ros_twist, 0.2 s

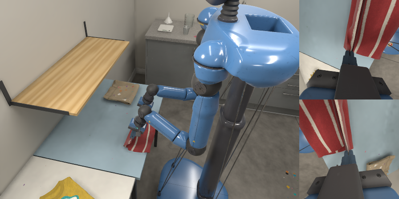R 423 -114 873, 33 0 -94, 94 0 33, 3. L 422 94 872, 33 0 -94, -94 0 -33, 2. Base. Camera 164 927 1851, 15 -77 -62, -98 -21 2

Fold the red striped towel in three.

right_twist: {linear: {x: -0.088, y: 0.004, z: -0.044}, angular: {x: -0.01, y: -0.16, z: 0.00}}
right_gripper: {position: 0.001}
left_twist: {linear: {x: -0.091, y: 0.003, z: -0.045}, angular: {x: -0.04, y: -0.17, z: 0.00}}
left_gripper: {position: 0.002}
cmd_vel: {linear: {x: 0.000, y: 0.000}, angular: {z: 0.00}}
